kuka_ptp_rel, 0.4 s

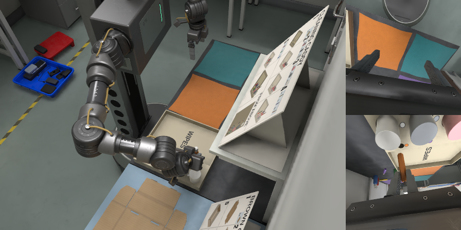R joints 99 73 -107 93 -59 40 29, 478 -422 124, 7 67 -73, -100 4 -6, 15. L joints 118 4 -89 134 -72 22 -136, 315 40 215, 0 0 -100, 0 100 0, 110. Torso joints 686. Base. Camera 735 -1026 1253, -29 53 -80, 92 39 -8

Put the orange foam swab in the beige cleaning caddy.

R: PTP_REL {A1 -3.72, A2 -0.46, A3 -0.15, A4 -2.13, A5 2.75, A6 1.43, A7 1.86}
R: GRIP(9.9)
L: PTP_REL {A1 0.00, A2 0.03, A3 0.01, A4 0.05, A5 0.01, A6 -0.01, A7 0.03}
